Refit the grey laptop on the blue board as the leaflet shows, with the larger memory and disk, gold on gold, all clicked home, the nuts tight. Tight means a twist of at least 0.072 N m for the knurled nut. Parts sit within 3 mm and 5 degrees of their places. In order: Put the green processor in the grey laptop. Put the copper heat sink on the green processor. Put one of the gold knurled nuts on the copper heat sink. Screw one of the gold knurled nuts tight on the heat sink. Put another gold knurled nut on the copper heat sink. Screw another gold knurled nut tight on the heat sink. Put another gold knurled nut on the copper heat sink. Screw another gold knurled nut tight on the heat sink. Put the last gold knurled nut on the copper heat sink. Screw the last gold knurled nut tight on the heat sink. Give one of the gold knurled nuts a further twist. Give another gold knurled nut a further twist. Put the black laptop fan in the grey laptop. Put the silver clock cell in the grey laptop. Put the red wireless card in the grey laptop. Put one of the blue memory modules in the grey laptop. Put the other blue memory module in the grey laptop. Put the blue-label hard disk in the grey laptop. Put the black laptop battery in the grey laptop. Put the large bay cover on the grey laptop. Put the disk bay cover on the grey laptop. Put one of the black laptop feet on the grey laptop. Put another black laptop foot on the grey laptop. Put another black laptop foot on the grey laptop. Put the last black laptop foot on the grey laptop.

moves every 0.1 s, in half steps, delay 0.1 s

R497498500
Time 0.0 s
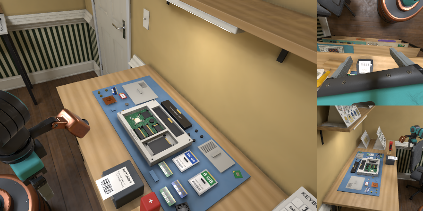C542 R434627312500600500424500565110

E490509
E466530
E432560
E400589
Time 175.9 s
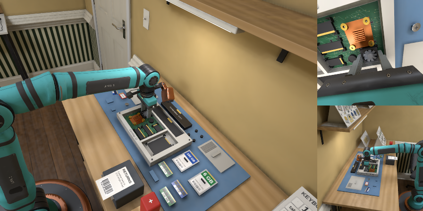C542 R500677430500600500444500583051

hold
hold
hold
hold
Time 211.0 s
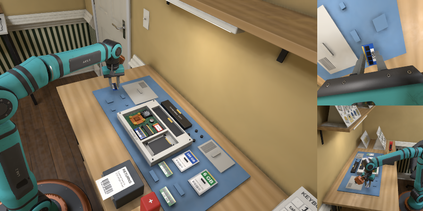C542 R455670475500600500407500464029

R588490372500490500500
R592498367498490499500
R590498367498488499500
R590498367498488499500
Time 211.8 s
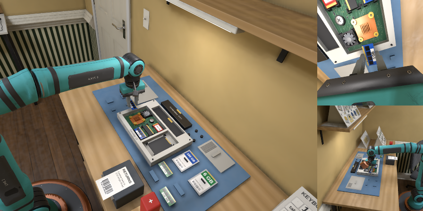C542 R487668429499600501413500451029

R586502374499488497500
R577506385498490496500
R555518416497494498500
R534526448
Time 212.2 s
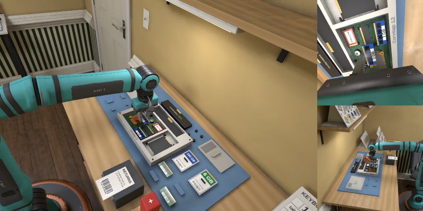C542 R502668408500600501416500446029

R515522476498498499500
hold
hold
hold
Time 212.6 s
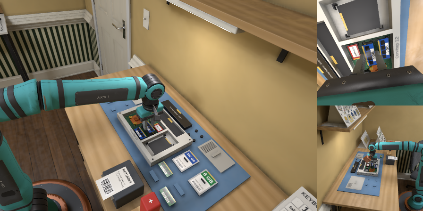C542 R505672403500600500417500445029

R497500501
hold
hold
hold
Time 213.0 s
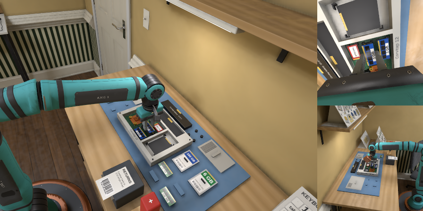C542 R505672403500600500417500445029

hold
hold
hold
R497496501
hold
hold
R496498499
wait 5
R498510499
R498520499
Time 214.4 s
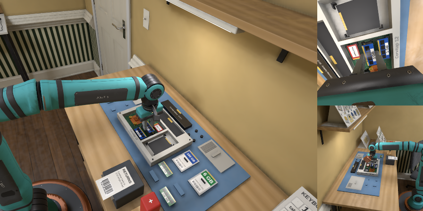C542 R504672403500600500417500445029

R500524500
R498516499
R498512499
R498510499
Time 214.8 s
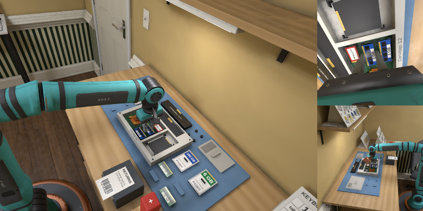C542 R505676403500600500417500445029

R498510499
R497512501
R497516501
R497518501
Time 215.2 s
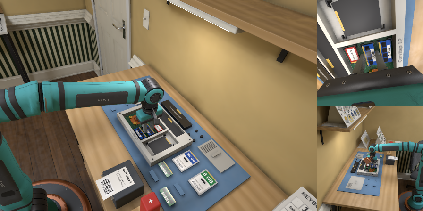C542 R505677403501600500417501445029

R498518499
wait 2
R498508499
R497500501499500502510
R497498501499500502505
hold
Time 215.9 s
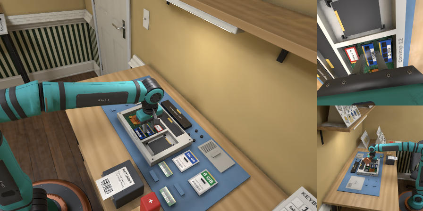C542 R505677403500600500417500445037

R498496499
hold
hold
hold
hold
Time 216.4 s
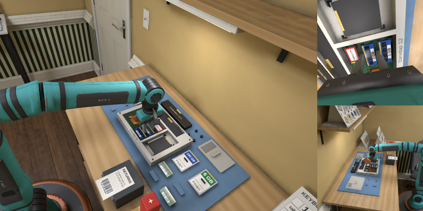C542 R505677403500600500417500445034

hold
R497472501
R503450495501500498496
R532442471
R564454440500500500496
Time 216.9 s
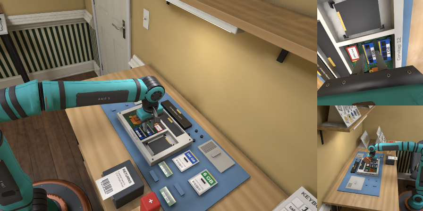C542 R505672403500600500417500445030

R595474415
R611486401500500500495
R616494397
R617498395498502499496
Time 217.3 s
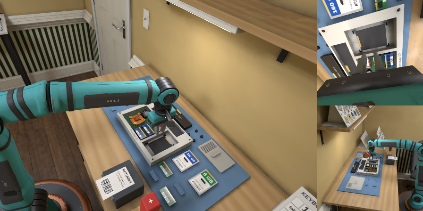C542 R522667388500600501417500445021

R612500398
R600504408
R575510432
R548516455
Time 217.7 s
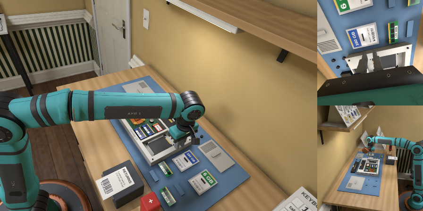C542 R542668371499600500416500445017

R522512476
hold
hold
hold
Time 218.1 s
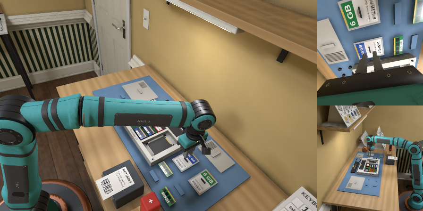C542 R547670367500600500416500445017

hold
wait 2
R499512502
R501528503
R501542503
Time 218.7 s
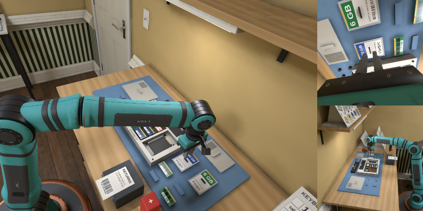C542 R547672367500600500416500445017

R499542502
R497534501
R496526499
R496514499
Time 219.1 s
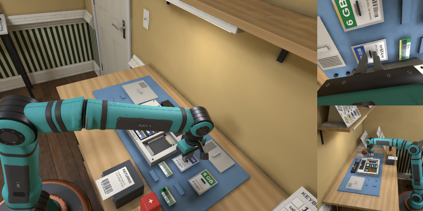C542 R547680367500600500416500445017

hold
hold
R498498499
hold
hold
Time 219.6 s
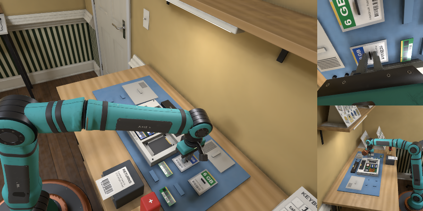C542 R547681367500600500416500445017

hold
R497496501500500500483
hold
hold
hold
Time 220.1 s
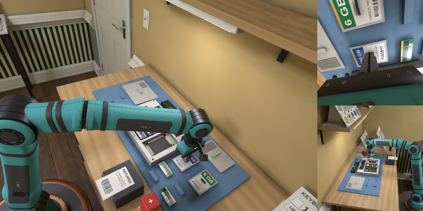C542 R547681367500600500416500445003

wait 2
R497480501
R497460501
R496434499
R492422502
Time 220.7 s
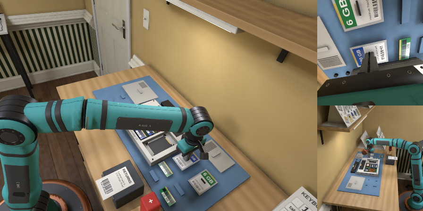C542 R547675367500600500416500445003

R464430519
R432448539
R402472555500498500500
R390486562
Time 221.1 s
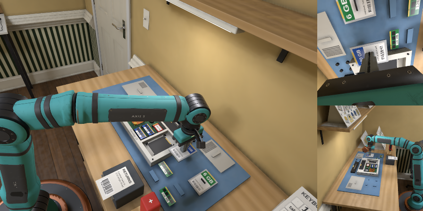C542 R537666373500600499416500445003

R394498559
R408506551
R435516536502498501500
R461522522
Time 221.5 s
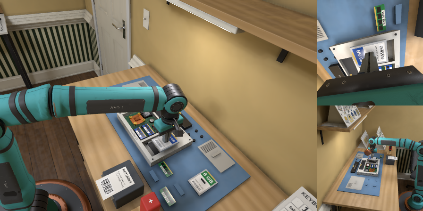C542 R521667382500600499417500444003

R482516509
hold
hold
hold
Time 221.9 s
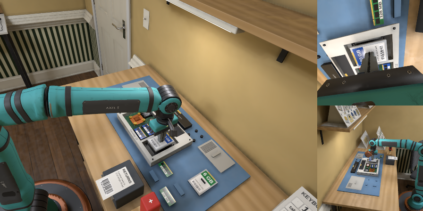C542 R519669383500600500417500444003

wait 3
R497514501
R498528499
R498530499
R498520499
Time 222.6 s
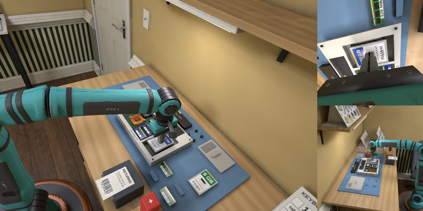C542 R519673383499600500417500444003

R497512501
R497512501
R497512501
R497510501
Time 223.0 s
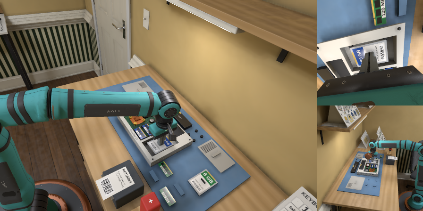C542 R519675383500600500417500444003

R497514501
R497518501
R497522501
R497524501
R498524499
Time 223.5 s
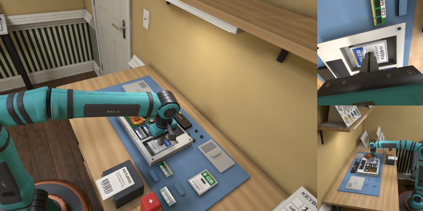C542 R519676383500600500417500444003

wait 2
R498510499
R498500499500500500510
R497498501
R497496501
hold
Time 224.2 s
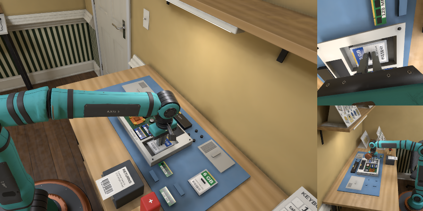C542 R519676383500600500417500444013

hold
hold
hold
R497478498
R501460506500500500509
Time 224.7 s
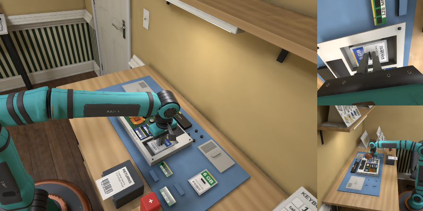C542 R519675383500600500417500444013

R514450541
R530456583500502500513
R545474622
R553488644500502500512
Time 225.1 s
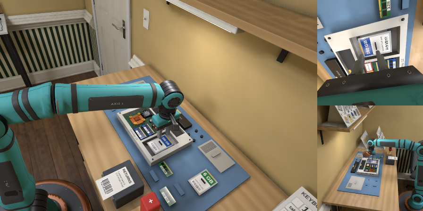C542 R524668395500600500417500445034

R555496652
R557498653501502498511
R554498646
R549500636501502498503
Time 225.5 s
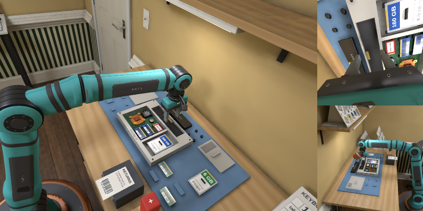C542 R534667422500600499416500446057

R536510602
R523516568
R510512533
hold
